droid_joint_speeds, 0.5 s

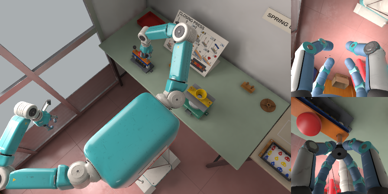R joints -56 136 34 97 123 -56 -154, 411 -463 163, 0 1 -100, -98 18 1, 19, tips 0 -16 122, 16 0 123, 0 16 123, -17 0 123. L joints 88 72 -66 113 -75 95 -49, 415 270 275, 0 0 -100, -34 -94 0, 32, tips 0 23 123, 23 0 123, 0 -22 123, -23 0 123. Torso joints 416. Base. Camera -193 41 1258, 32 -23 -92, -69 -72 -6

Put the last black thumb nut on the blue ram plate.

[-0.02, 0.01, 0.01, -0.01, 0.02, 0.00, -0.02, 0.97, 0.000, 0.000, 0.000, 0.000, 0.000, 0.000, 0.000, 0.000, 0.000, 0.000, 0.000, 0.000, 0.00, 0.00, 0.00, 0.00, 0.00, 0.00, 0.00, 0.75, 0.000, 0.000, 0.000, 0.000, 0.000, 0.000, 0.000, 0.000, 0.000, 0.000, 0.000, 0.000, 0.000, 0.000, 0.000, 0.000]
